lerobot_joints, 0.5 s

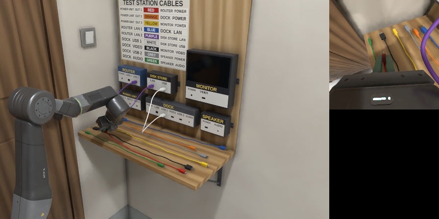R joints -11 20 74 43 68 -74, 557 195 844, 18 68 -71, 97 -25 1, 11. Torso joints 125. Base. Camera -201 -777 1426, 72 58 -37, 63 -78 0
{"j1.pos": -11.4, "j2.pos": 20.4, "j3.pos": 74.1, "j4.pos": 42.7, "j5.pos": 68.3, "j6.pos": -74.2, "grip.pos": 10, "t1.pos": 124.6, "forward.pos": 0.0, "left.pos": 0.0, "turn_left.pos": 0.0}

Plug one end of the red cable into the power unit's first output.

{"j1.pos": -21.3, "j2.pos": 20.7, "j3.pos": 66.7, "j4.pos": 35.9, "j5.pos": 63.9, "j6.pos": -56.1, "grip.pos": 0, "t1.pos": 124.5, "forward.pos": 0.2, "left.pos": 0.0, "turn_left.pos": 0.0}
